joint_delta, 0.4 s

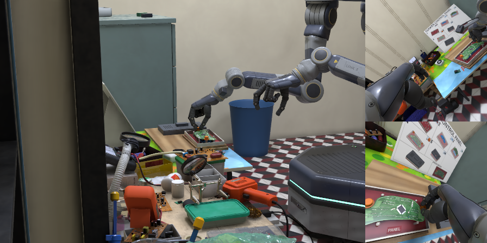R joints -35 21 39 82 -31 -57 24, 578 -221 376, 12 -6 -99, 90 -42 13, 4, tips 15 38 124, 23 57 125, 6 56 125, -10 43 56, -22 42 51. L joints 79 42 -111 129 4 -64 44, 430 132 508, 30 -7 -95, -93 20 -31, 57, tips 15 -10 124, 23 -83 125, 6 -83 125, -10 -41 66, -21 -39 59. Torso joints 169. Base. Camera 1129 1888 903, -22 -95 -23, -97 23 -2

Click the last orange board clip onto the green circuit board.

R501499500494500506503496t503525489i497486494m500488494r500500500l501499501 L500500500500500500500501t500500500i500500500m500500500r500500500l500500500 B500500500
